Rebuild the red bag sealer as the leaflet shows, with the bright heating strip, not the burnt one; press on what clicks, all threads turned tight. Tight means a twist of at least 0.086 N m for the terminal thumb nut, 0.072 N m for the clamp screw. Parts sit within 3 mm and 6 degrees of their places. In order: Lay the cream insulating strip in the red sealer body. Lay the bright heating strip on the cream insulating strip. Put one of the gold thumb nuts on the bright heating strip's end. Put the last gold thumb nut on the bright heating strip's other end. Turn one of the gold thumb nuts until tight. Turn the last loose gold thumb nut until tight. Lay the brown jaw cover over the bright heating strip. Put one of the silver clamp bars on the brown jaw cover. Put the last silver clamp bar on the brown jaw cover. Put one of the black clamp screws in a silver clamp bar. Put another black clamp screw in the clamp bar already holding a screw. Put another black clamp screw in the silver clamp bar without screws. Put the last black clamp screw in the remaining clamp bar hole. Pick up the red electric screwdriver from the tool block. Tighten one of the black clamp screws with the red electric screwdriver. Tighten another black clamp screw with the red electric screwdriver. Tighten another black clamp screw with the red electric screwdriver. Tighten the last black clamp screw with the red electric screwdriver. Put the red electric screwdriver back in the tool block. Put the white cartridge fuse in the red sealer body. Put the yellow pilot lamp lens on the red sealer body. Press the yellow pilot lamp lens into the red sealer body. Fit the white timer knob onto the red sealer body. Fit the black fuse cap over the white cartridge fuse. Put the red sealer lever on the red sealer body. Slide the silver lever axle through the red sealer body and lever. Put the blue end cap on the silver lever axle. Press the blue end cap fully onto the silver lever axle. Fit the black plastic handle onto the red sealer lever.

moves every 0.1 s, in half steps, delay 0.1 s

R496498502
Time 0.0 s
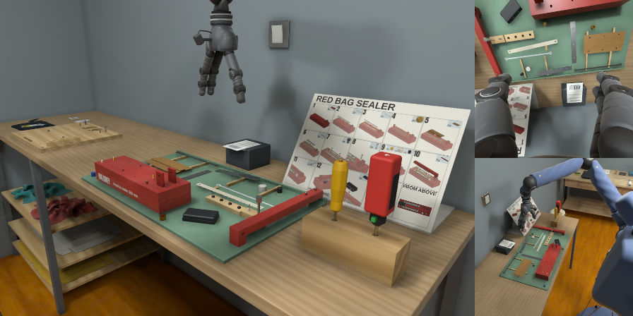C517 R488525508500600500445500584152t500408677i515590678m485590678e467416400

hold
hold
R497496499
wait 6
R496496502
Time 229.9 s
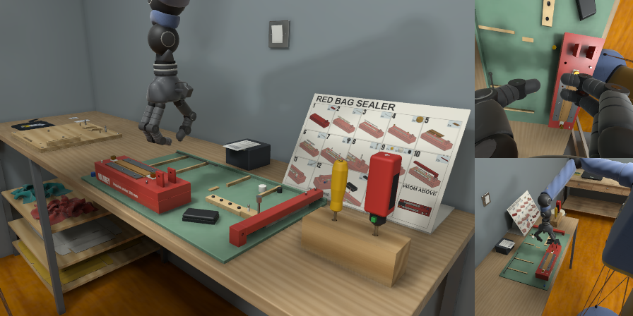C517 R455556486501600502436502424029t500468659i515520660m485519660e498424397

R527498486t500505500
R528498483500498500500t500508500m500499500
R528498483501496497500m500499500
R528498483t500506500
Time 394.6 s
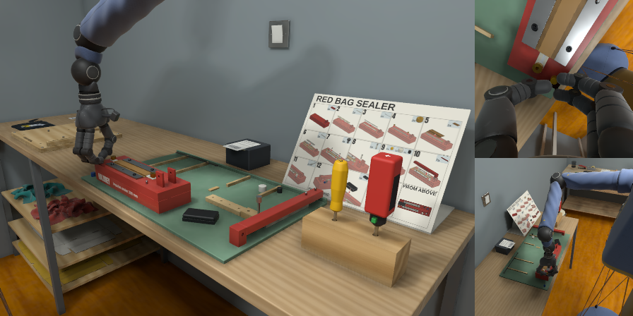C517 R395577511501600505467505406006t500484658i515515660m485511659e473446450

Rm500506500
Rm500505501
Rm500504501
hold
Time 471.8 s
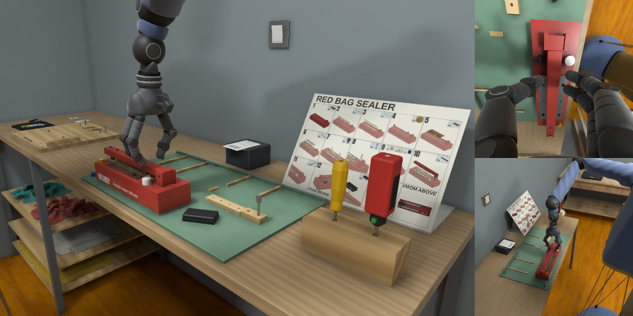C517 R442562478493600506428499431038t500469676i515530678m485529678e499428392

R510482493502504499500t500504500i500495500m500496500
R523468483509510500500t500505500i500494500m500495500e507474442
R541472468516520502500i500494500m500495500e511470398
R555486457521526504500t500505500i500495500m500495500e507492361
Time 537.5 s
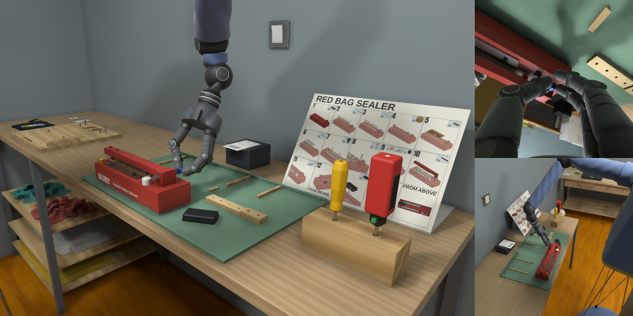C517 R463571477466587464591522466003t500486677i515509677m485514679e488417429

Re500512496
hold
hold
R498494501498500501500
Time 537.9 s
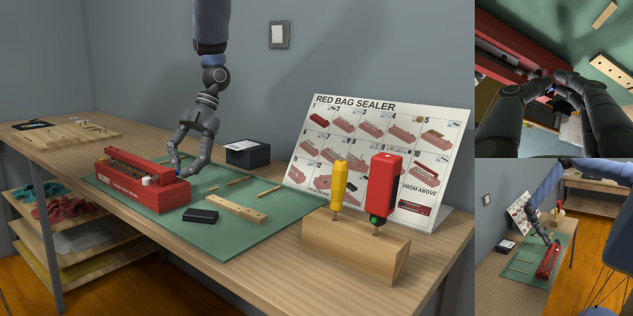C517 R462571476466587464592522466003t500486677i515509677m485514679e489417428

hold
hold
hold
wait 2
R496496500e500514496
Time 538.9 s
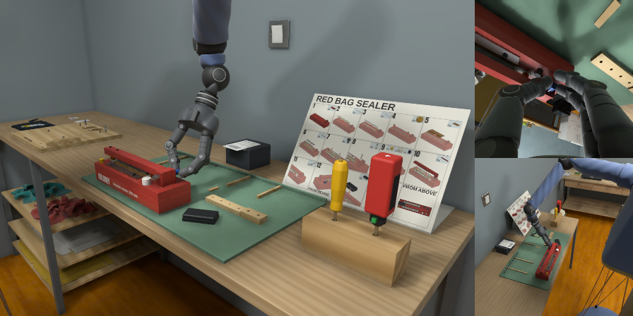C517 R462571475466586463592522467003t500486677i515509677m485514679e490421426

R494498496
R495496498
R492500497
R495496498
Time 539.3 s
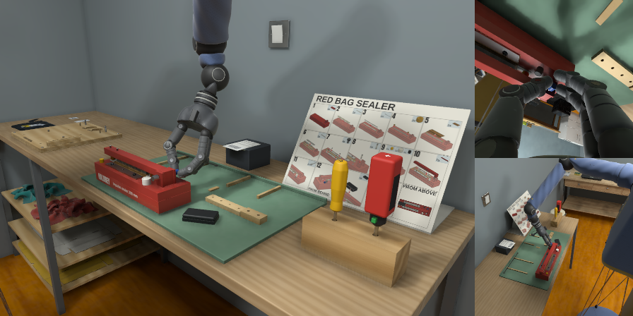C517 R461571475466586463592522467003t500486677i515509677m485514679e490421425

R494498496
hold
hold
hold
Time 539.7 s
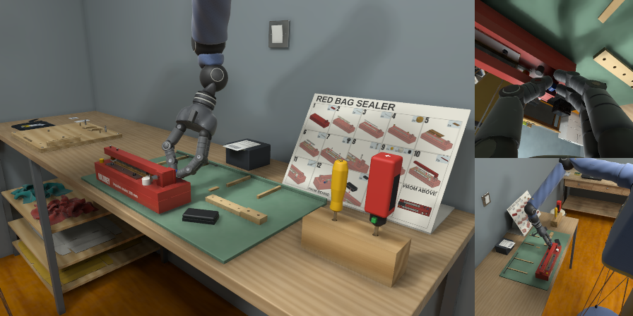C517 R460571474466586463592522467003t500486677i515509677m485514679e490421425

R502496505
R509494509
R506476508
R498454501501502497500
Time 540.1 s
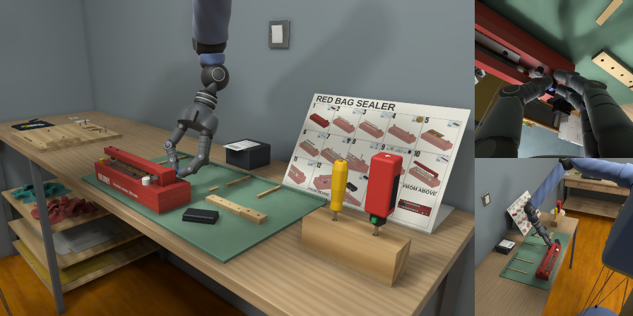C517 R462571475466586463592522467003t500486677i515509677m485514679e490420425

R486436489507510492500
R473436475516520486500
R458452460520528482500e536456376
R445472450524534480500e529476370
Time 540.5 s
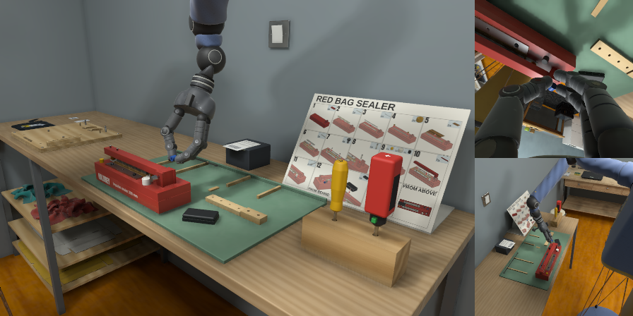C517 R457558471470593476589517457003t500486677i515509677m485514679e496409406

R437486447527538481500e527504356
R433496445530540484500e522526345
R436502446531540486500e515536348
R443512451530538489500
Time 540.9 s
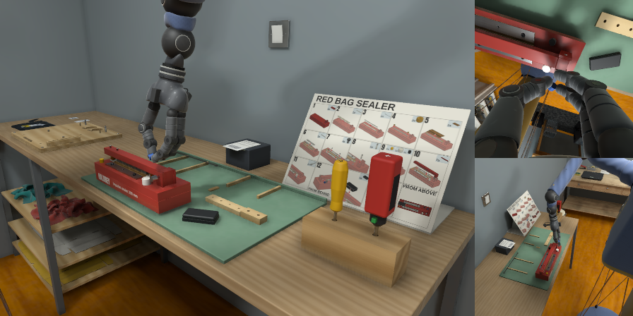C517 R446557461479598500577517439003t500486677i515509677m485514679e501412376

R454522461525532493500e501570375
R476530480516520497500t500504498i500499499m500493497e497572411
R490530493508508499500t500504499e497556449
R498518501t500503499m500494498e498534470
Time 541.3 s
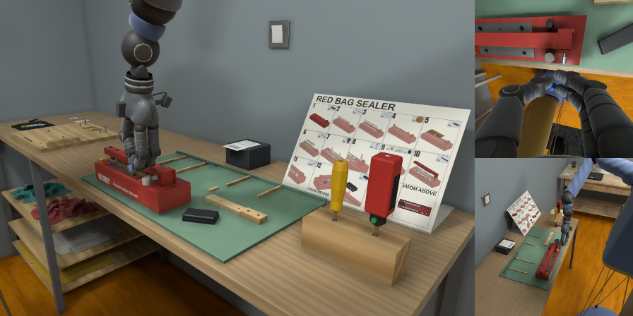C517 R439562454486597519565524428002t500486677i515508677m485514679e501425359

Ri500501501e498516481
hold
R495498498
hold
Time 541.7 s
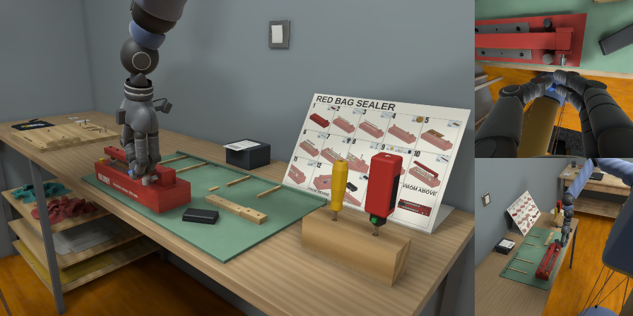C517 R439563455486597520565524428003t500486677i515509677m485514679e501427357

hold
hold
hold
R496498500
hold
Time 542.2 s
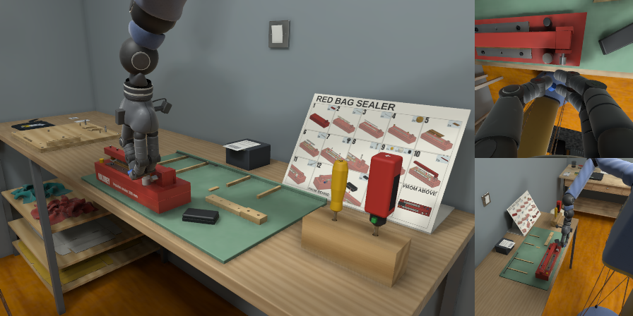C517 R439563454486597520565524428003t500486677i515509678m485514679e501427357

hold
hold
R500512500
R502526499
R500528500
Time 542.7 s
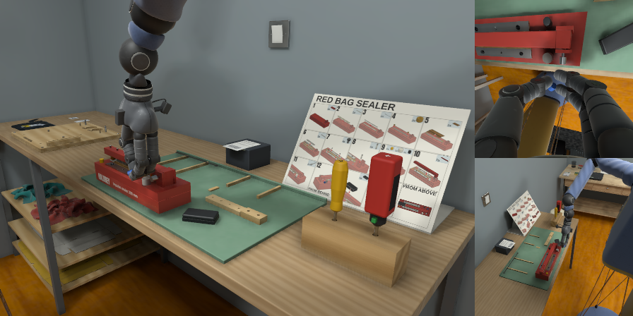C517 R439566454486597520565524428003t500486677i515509678m485514679e501429357

R498520501e499514498
R501510502e499506498
R502502505e500502496
R503496507e501496497
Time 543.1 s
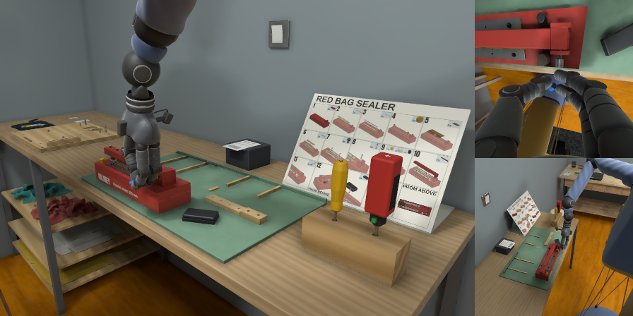C517 R440570455486597520565524428003t500486677i515509678m485514679e500431358

R503498507
R503498507
R502496505
hold
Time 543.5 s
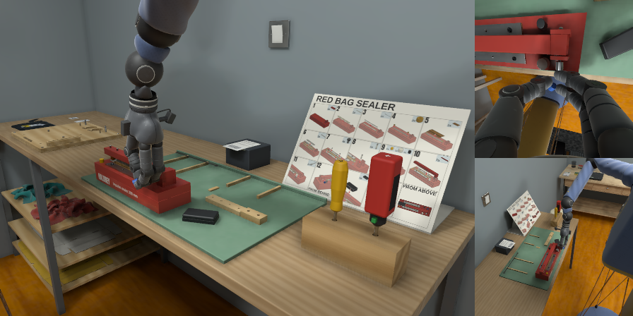C517 R441570456486597520565524428003t500486677i515509678m485514679e501430359

R498498501
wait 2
R499498503
hold
R499498503
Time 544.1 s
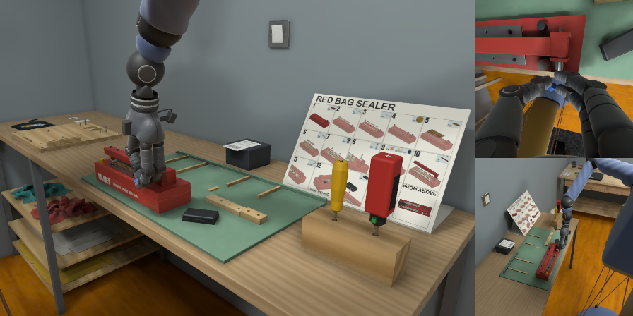C517 R442570456486597520565524428003t500486677i515509678m485514679e501430359

R498496501
R495494498
R492490497
R492480497
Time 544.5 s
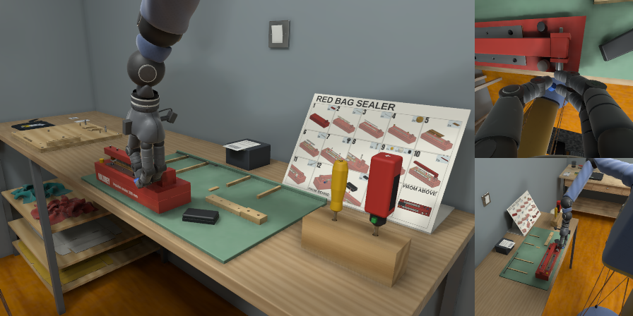C517 R441569456486597520565524428003t500486677i515509678m485514679e501430359

R495468498
R498456501
R505448506496496502500
R526454528486484504500e503448551
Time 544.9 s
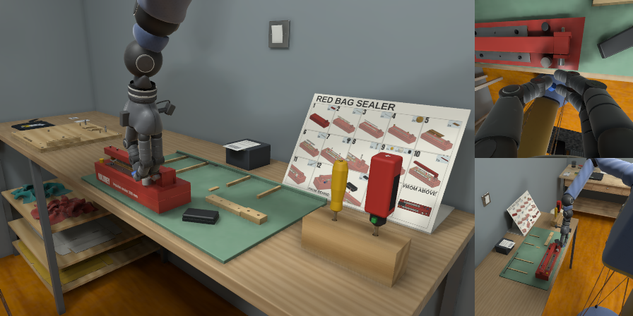C517 R441562456486597520565524428003t500486677i515509678m485514679e501424357

R550468552475470507500e506444605
R565482567470464511500e499456634
R569492570469462514500e493482639
R564502563472464515500t500504498i500499499m500494497e486498640
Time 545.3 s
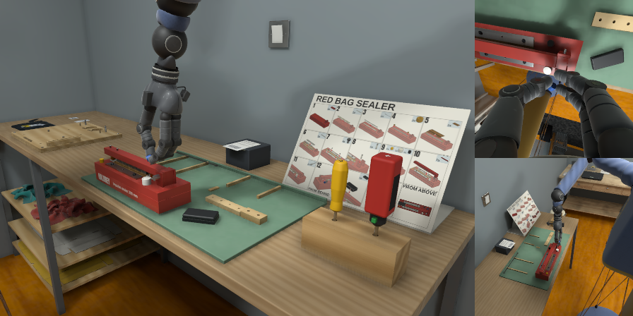C517 R452556466477597499578518440003t500486677i515509678m485514679e500415383

R555516554474466516500t500505498m500493497
R547526547476468515500
R527546532477470517500
R509558516481476515500
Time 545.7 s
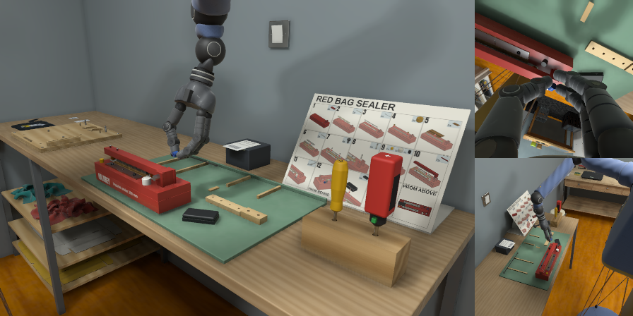C517 R464561476468591474589519458002t500486677i515508677m485514679e494419413

R499554503489484509500
R497534497495490502500t500504499m500494498
R496516495i500501501
hold
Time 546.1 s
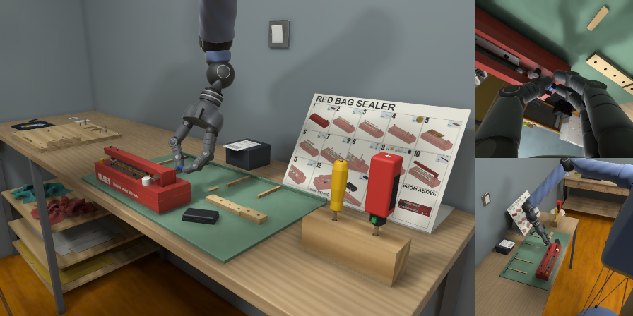C517 R464571477465586463591523466002t500486677i515508677m485514679e491425423

R496498502
hold
hold
hold
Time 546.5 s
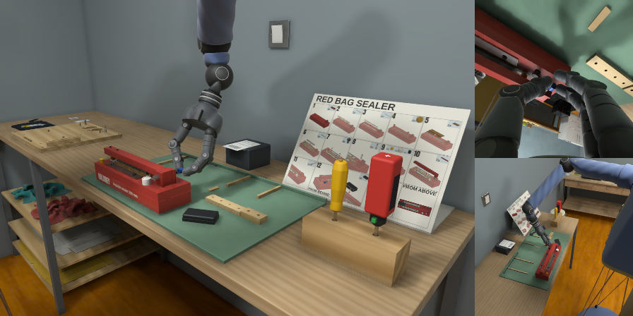C517 R464571477466587464592522466003t500486677i515509678m485514679e490425424

hold
hold
R493498499
R488498499
R488498497
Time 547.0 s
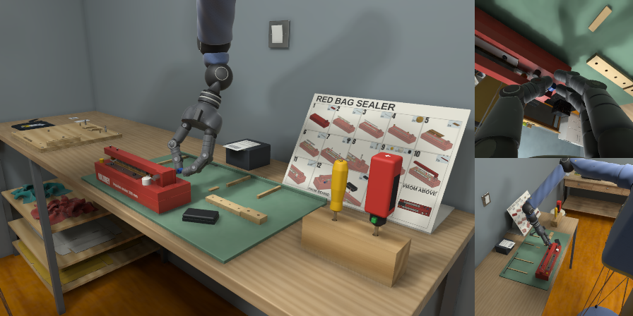C517 R463571477466587464592522467003t500486677i515509678m485514679e491425423

R491498495
R494498496
hold
hold
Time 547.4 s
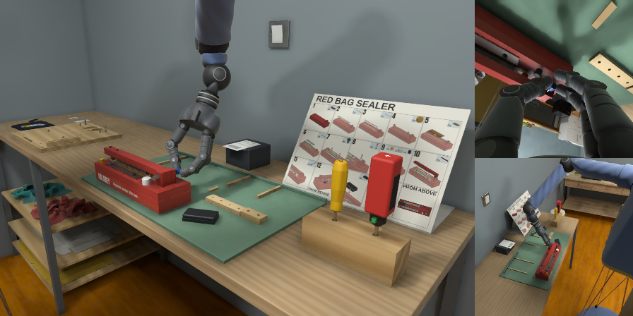C517 R462571476466587464592522466003t500486677i515509678m485514679e491425423

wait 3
R496496500
R494496501
R493498499
hold
R495498498
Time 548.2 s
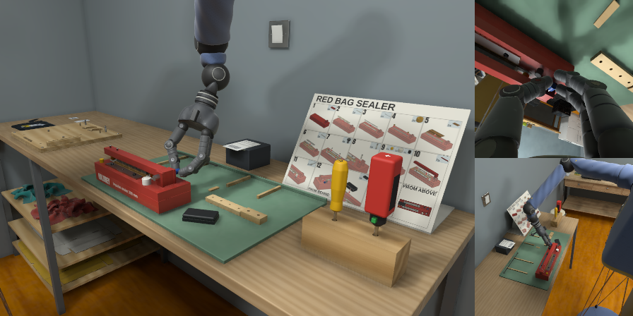C517 R462571476466587464592522466003t500486677i515509678m485514679e491425422

R495496498
hold
hold
hold
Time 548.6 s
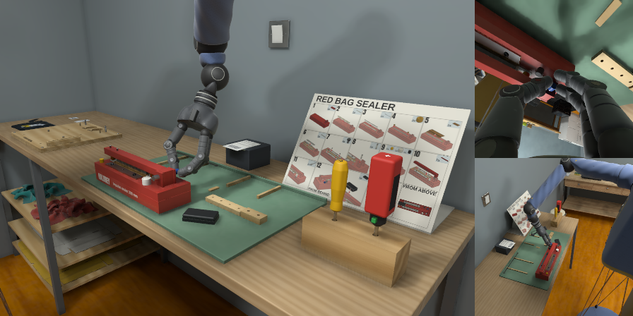C517 R461571476466587464592522466003t500486677i515509678m485514679e491425422

hold
hold
R497498499
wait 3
R499496503
hold
hold
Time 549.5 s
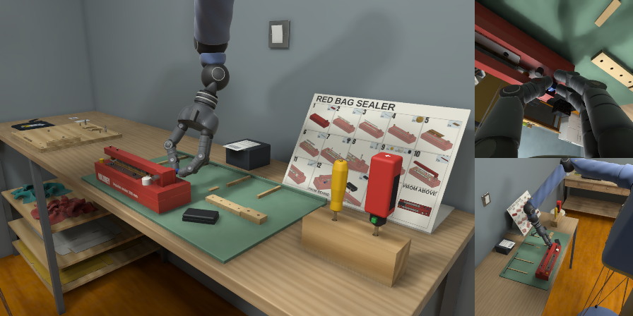C517 R462571476466587464592522466003t500486677i515509678m485514679e491425422

R495498498
hold
R495498498
hold
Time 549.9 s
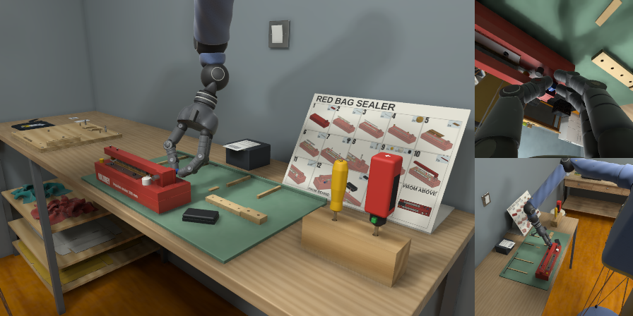C517 R461571475466587464592522466003t500486677i515509678m485514679e491425422

hold
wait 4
R497496499
R495496498
hold
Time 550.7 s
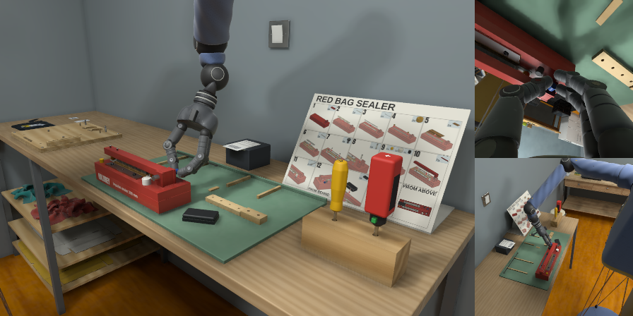C517 R461571475466587464592522466003t500486677i515509678m485514679e491425421

R495498498
hold
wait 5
Rt500502499m500497499
Rt500501500m500499500
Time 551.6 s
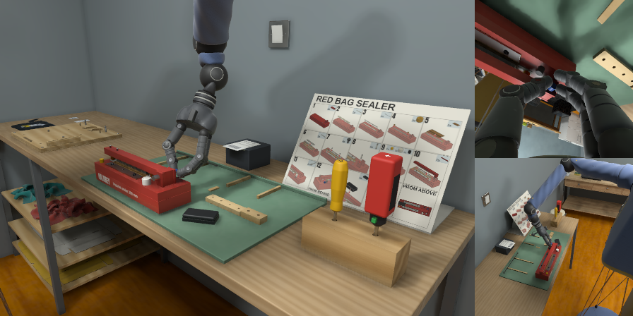C517 R461571475466587464592522466003t500486677i515509678m485514679e491425421

Rt500498500i500502500m500502500
Rt500497500i500503500m500503500
Rt500496500i500505500m500504500
Rt500494499i500508500m500506499
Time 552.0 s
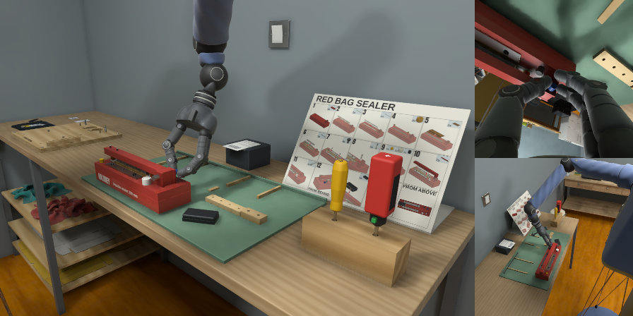C517 R461571475466587464592522466008t500483678i515512678m485517679e491425421

Rm500503499
Rt500497499m500501499
hold
hold
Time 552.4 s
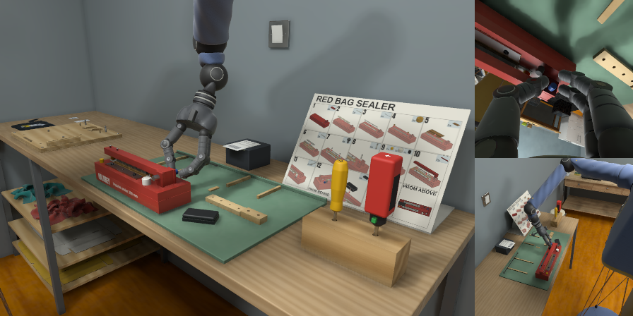C517 R461571475466587464592522466017t500479676i515518678m485520678e491425421

R499496503
R502492505t500501500
R507480510
R508464512
R506464508
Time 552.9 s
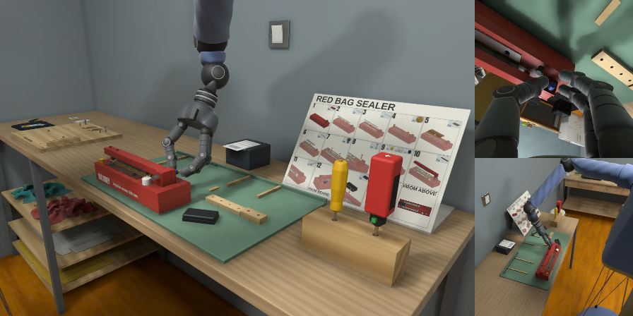C517 R462568476466587464592522466017t500480676i515518678m485520678e491423422

hold
hold
hold
hold
